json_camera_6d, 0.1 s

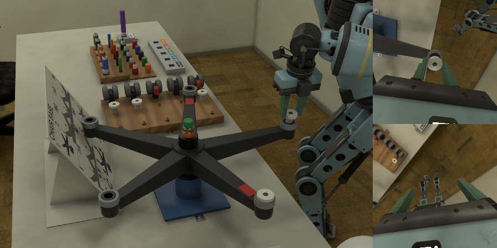R 223 -625 1713, 0 86 52, 24 -50 83, 110. L 279 -34 1246, -3 79 61, 96 -16 25, 36. Base. Camera 803, 0 -86 -52
{"right": {"position": [0.223, -0.625, 1.713], "rotation": [-0.970, -0.124, 0.209, 0.244, -0.501, 0.830], "gripper": 0.110}, "left": {"position": [0.279, -0.034, 1.246], "rotation": [-0.289, -0.594, 0.751, 0.957, -0.155, 0.245], "gripper": 0.036}, "base": [0.000, 0.000, 0.000]}

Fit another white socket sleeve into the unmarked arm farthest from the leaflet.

{"right": {"position": [0.223, -0.625, 1.713], "rotation": [-0.970, -0.124, 0.209, 0.244, -0.501, 0.830], "gripper": 0.110}, "left": {"position": [0.279, -0.033, 1.247], "rotation": [-0.289, -0.588, 0.756, 0.957, -0.159, 0.243], "gripper": 0.030}, "base": [0.000, 0.000, 0.000]}
